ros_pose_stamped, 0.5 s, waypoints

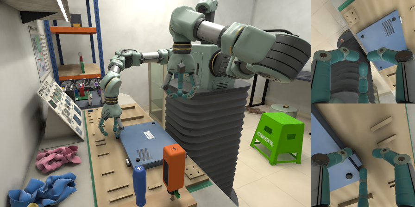R 546 13 45, 5 0 -100, 51 -86 3, 48, tips 0 -33 147, 26 15 146, -29 17 147. L 348 292 276, 0 0 -100, 100 -1 0, 19, tips 0 17 132, 15 -9 133, -15 -9 133. Base. Camera 659 809 467, -37 -87 -33, -92 39 0
right_pose: {position: {x: 0.5457, y: 0.0128, z: 0.0451}, orientation: {x: 0.963, y: 0.267, z: 0.025, w: 0.007}}
right_gripper: {position: 0.0481}
right_thumb: {thumb_x: 0.0000, thumb_y: -0.0333, thumb_z: 0.1468}
right_index: {index_x: 0.0255, index_y: 0.0145, index_z: 0.1463}
right_middle: {middle_x: -0.0287, middle_y: 0.0172, middle_z: 0.1468}
left_pose: {position: {x: 0.3483, y: 0.2916, z: 0.2759}, orientation: {x: 0.711, y: 0.703, z: -0.001, w: 0.001}}
left_gripper: {position: 0.0189}
left_thumb: {thumb_x: 0.0000, thumb_y: 0.0174, thumb_z: 0.1325}
left_index: {index_x: 0.0150, index_y: -0.0085, index_z: 0.1327}
left_middle: {middle_x: -0.0154, middle_y: -0.0086, middle_z: 0.1327}
base: {forward: 0.0000, left: 0.0000, turn_left: 0.000}

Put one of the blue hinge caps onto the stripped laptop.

right_pose: {position: {x: 0.5437, y: 0.0131, z: 0.0559}, orientation: {x: 0.963, y: 0.268, z: 0.024, w: 0.006}}
right_gripper: {position: 0.0497}
right_thumb: {thumb_x: 0.0000, thumb_y: -0.0339, thumb_z: 0.1469}
right_index: {index_x: 0.0276, index_y: 0.0155, index_z: 0.1463}
right_middle: {middle_x: -0.0283, middle_y: 0.0172, middle_z: 0.1469}
left_pose: {position: {x: 0.3475, y: 0.2917, z: 0.2762}, orientation: {x: 0.711, y: 0.703, z: -0.001, w: 0.001}}
left_gripper: {position: 0.0187}
left_thumb: {thumb_x: 0.0000, thumb_y: 0.0173, thumb_z: 0.1324}
left_index: {index_x: 0.0151, index_y: -0.0087, index_z: 0.1327}
left_middle: {middle_x: -0.0155, middle_y: -0.0088, middle_z: 0.1326}
base: {forward: 0.0000, left: 0.0001, turn_left: 0.000}
